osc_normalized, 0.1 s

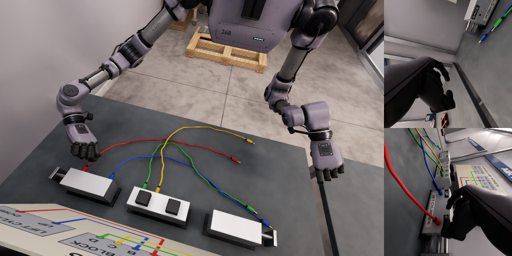R 588 -450 90, 70 3 -71, 21 95 25, 12, tips 15 28 109, 23 65 110, 5 43 74, -11 40 66, -27 37 59. L 433 384 163, 16 59 -79, -99 8 -14, 11, tips 16 -28 109, 23 -65 109, 5 -43 74, -11 -40 66, -27 -38 60. Base. Camera 780 -50 700, -60 -8 -79, -24 97 9

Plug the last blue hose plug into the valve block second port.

[-0.067, 0.025, 0.054, -0.009, 0.033, -0.097, 0.76, 0.000, 0.000, 0.000, 0.000, 0.000, 0.000, 0.000, 0.000, 0.000, 0.000, 0.000, 0.000, 0.000, 0.000, 0.000, 0.000, 0.000, 0.000, 0.000, 0.000, 0.000, 0.76, 0.000, 0.000, 0.000, 0.000, 0.000, 0.000, 0.000, 0.000, 0.000, 0.000, 0.000, 0.000, 0.000, 0.000, 0.000, 0.000, 0.000, 0.000]
